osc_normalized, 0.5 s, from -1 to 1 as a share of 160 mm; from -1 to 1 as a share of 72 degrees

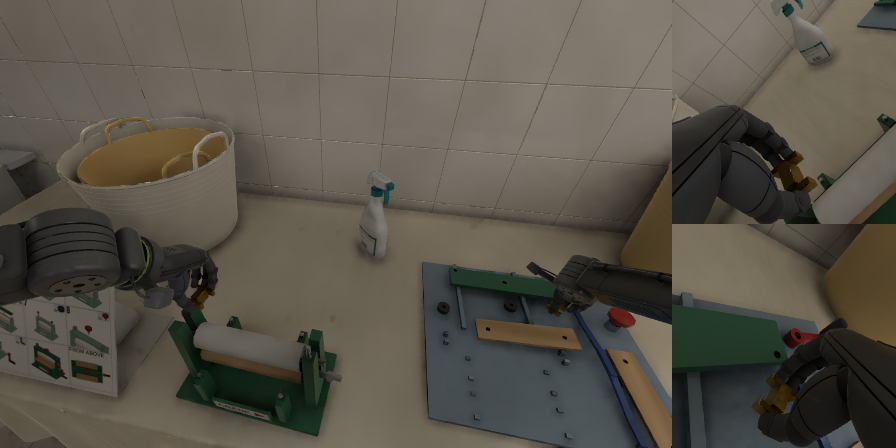R 532 -574 50, 0 0 -100, 49 -87 0, 29, tips 13 19 104, 18 61 106, 3 61 106, -11 55 103, -23 56 92. L 450 185 278, 0 2 -100, -92 40 1, 29, tips 13 -17 104, 17 -59 106, 3 -59 105, -10 -53 103, -23 -54 92. Base. Camera 139 -8 661, 77 -6 -63, -7 -100 0

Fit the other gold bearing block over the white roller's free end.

[-0.086, 0.385, 0.367, -0.006, 0.029, 0.192, 0.65, 0.000, 0.000, 0.000, 0.000, 0.000, 0.000, 0.000, 0.000, 0.000, 0.000, 0.000, 0.000, 0.000, 0.000, 0.000, 0.028, 0.097, -0.045, 0.035, 0.015, -0.278, 0.64, 0.000, 0.000, 0.000, 0.000, 0.000, 0.000, 0.000, 0.000, 0.000, 0.000, 0.000, 0.000, 0.000, 0.000, 0.000, 0.000, 0.000, 0.000]
